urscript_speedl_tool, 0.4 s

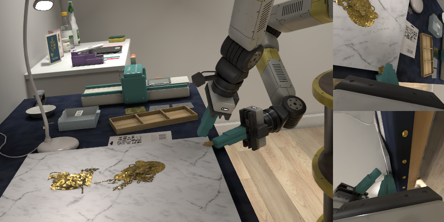R 99 439 1121, -85 9 -51, 8 100 5, 0. L 61 405 1123, -36 85 38, -4 -43 90, 0. Camera 464, -3 29 96, 100 9 0

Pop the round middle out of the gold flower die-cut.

speedl(in_tool([0.002, 0.000, 0.004, 0.00, 0.00, 0.00]), a=5) # right
rq_move(255) # right
speedl(in_tool([0.000, 0.000, 0.000, 0.00, 0.00, 0.00]), a=5) # left
rq_move(255) # left
